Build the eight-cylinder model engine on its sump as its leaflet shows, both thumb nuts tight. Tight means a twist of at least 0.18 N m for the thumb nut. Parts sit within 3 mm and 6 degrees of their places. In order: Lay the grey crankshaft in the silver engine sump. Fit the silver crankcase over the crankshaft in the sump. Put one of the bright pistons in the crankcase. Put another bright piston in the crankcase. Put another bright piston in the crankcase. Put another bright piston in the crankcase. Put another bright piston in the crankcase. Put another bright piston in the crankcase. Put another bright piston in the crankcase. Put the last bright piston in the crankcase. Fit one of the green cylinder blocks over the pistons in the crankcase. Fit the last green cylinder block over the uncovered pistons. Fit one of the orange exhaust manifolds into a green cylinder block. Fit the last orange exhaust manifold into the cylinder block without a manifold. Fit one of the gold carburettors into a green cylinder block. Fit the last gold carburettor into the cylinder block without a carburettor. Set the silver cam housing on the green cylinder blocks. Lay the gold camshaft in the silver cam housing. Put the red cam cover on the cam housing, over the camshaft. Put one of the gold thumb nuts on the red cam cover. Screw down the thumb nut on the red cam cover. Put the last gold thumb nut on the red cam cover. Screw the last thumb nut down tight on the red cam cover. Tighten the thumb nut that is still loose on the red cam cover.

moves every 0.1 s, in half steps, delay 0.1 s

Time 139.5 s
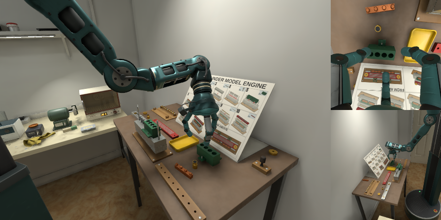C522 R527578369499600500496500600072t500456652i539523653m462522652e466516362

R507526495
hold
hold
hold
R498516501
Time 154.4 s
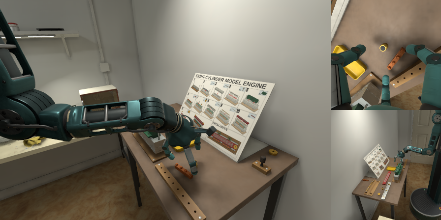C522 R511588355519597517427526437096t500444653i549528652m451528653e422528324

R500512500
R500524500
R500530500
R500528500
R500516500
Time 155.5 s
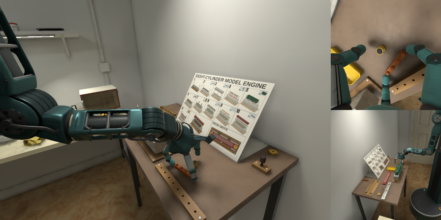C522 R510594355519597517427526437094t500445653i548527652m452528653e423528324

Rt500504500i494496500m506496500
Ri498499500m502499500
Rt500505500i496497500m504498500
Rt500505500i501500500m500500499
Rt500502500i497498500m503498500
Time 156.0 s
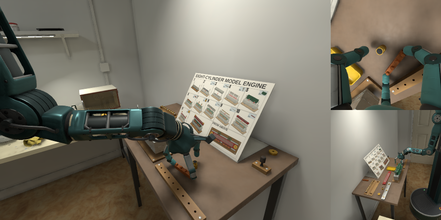C522 R510594355520597517426526437083t500451653i543525652m456525653e423528324

Rt500504499i492495499m508496499
Rt500506499i488493499m511493499
Rt500505499
hold
Rt500497501i497498500m504498500
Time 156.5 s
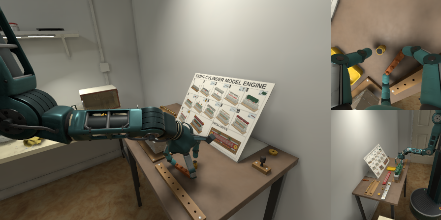C522 R510594355520597517426526437076t500458652i542524653m457525653e423528324

Rt500496501m505497500
Ri496498500
R501500502i495497500m507496500
Ri494497499m507496499
Rm508495499
R500502500i493496499
Ri492495499m509495499
Ri491495499
Rt500502500i497498500m504498500
Rt500505499i493496499m507496499
Rt500509498i489494498m511493498
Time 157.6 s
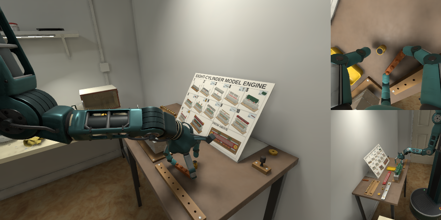C522 R510594355520597517426526437079t500455653i543525653m457525653e423528324

hold
hold
Rt500501500
hold
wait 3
R502482499
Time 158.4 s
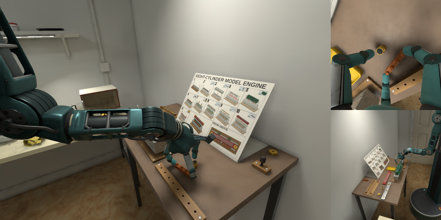C522 R510594355520597517426526437073t500463651i542524652m458524653e423528324

R500460500
R501428502500492500500
R497406503500482500500
R494396507500460500500
R489402511501438502500
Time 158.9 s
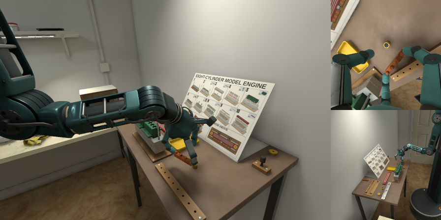C522 R510579356518597519432526431073t500463651i542524652m458524653e422528324

R488416513501422502500
R487430516500414500500
R485444517500408500500
R483450518501406497500
R480454519508414482500
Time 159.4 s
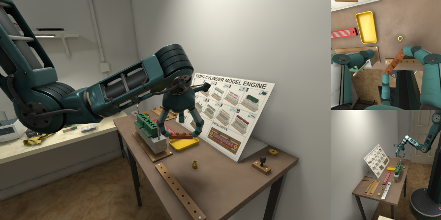C522 R506560360503597526494526404073t500463651i542524652m458524653e437525324

R472456522515426463500
R467462524518440443500
R465468525514450429500
R467476524502452421500
R472484520489450420500
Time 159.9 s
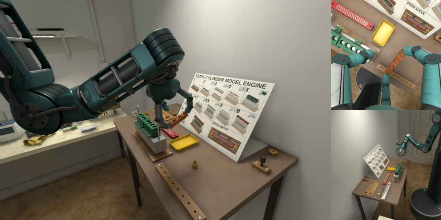C522 R499550366527588540558519420073t500463651i542524652m458524653e435526324

R479492517474448422500
R484496513466446423500
R487496512458444429500
R489496509451442434500
R490498508445442440500
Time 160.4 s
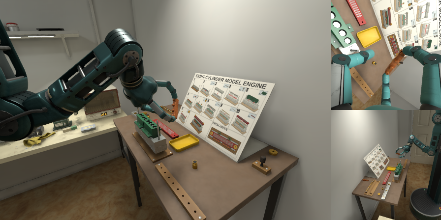C522 R496548369561568541579453461073t500463651i542524652m458524653e417528324

R490498506440440444500
R492498508437440448500
R494500507435440453500
R494498507431440457500
R493498505428442461500
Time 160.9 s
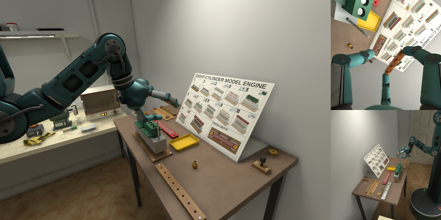C522 R494547371568560542548420535073t500463651i542524652m458524653e413528322

R494498507425442466500
R494498507422442474500
R495496509420444479500
R493498509417446482500
R492498512417446487500
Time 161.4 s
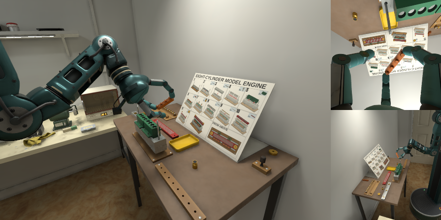C522 R492547373564569534496460591073t500463651i542524652m458524653e416528323

R489498515416448496500
R485500517415450505500
R483502522415452515500
R478506526425450529500
R475512530436448544500
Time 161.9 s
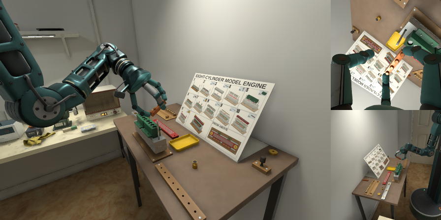C522 R488547377552585502452527583073t500463651i542524652m458524653e421527334

R475518528451442548500
R475520528467434546500
R476522521482420529500
R478524515494408511500
R479530511501402502500
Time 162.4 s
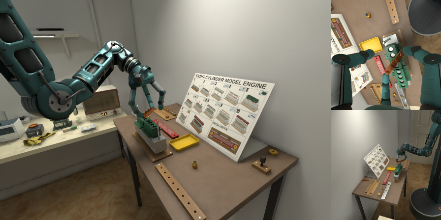C522 R481553383524597492408526529073t500463651i542524652m458524653e424526340

R479536511502404499500
R481544512502416499500
R486550512504428498500
R490548508504452500500
R494542502503474501500
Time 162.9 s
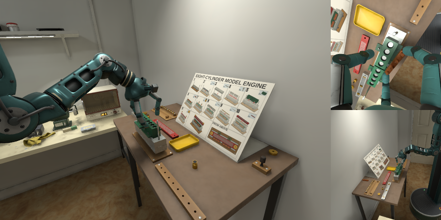C522 R477563387523597510413525458073t500463651i542524652m458524653e414528321

R498526501502490499500
R498510501502496499500
hold
hold
R502500499
R504502500
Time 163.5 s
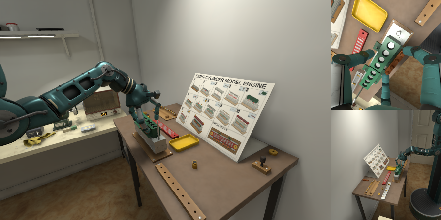C522 R476568388522597513416526452073t500463651i542524652m458524653e412528318

R505506502499500498500
R504508505
R502508504
R500510500
R499510498
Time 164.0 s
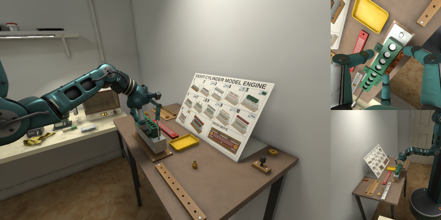C522 R477569388523596513416526452073t500463651i542524652m458524653e412528318

R500508500
hold
R500500500
hold
hold
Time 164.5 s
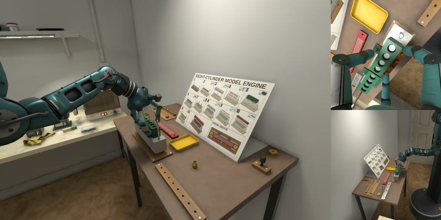C522 R477571388523596513416526452073t500463651i542524652m458524653e412528318

hold
Rt500499500m510494498
Rt500493501i495497499m505497499
Rt500485501i502501500m498501500
Rt500483501i505503500m494503500
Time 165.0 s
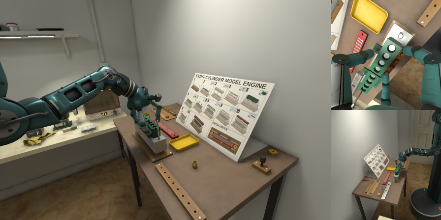C522 R477571388523596513416526452074t500462651i543525652m458524652e412528318

Ri505503500m494503500
hold
Rm498501500
hold
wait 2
R499482498t500505500i496498500m504498500
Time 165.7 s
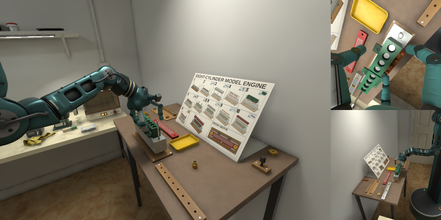C522 R477571388523596513416526452094t500445652i548528652m452528652e412528318

R498464494501502502500t500511500i491495500m509495500
R494440481501512502500t500512500i489494500m510494500
R490426465500522504500t500512500i490494500m510494500
R486418456498526505500t500512500i490494500m510494500
R485420454498524505500t500512500i490494500m510494500
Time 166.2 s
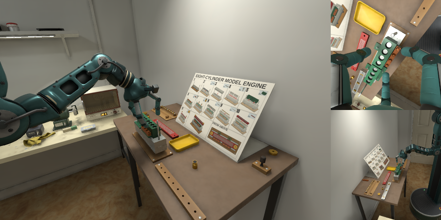C522 R476560384523597511412525459071t500457652i538522652m461522653e412528318

R489434463500520504500t500512500i490494500m511494500
R492454475500514504500t500510500i490494500m511494500
R497478486499508503500t500505500i496498500m505497500
Rt500503500i496498500m505497500
R500500500i498499499m503498499
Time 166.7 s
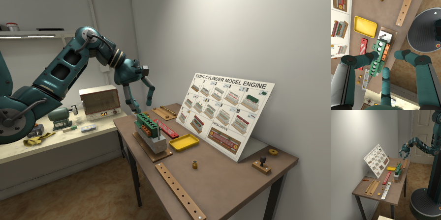C522 R473545376521597508406522473038t500474652i525514652m476514653e413528320

Rt500505498i493496497m507496497
Rt500499500i500500501m501500500
Rt500502499i497498499m503498499 B505500500
Rt500498501i501501501m498501501 B515500500
Rt500501500i498499500m501499500 B526500500
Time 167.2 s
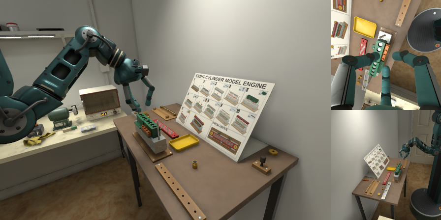C522 R473545376521598508406522473031t500476652i522512652m480512652e414528321

Rt500504499i495497498m505497498 B537500500
Rt500499501i500500501m499501501 B547500500
Rt500498501 B555500500
B561500499
B566500499
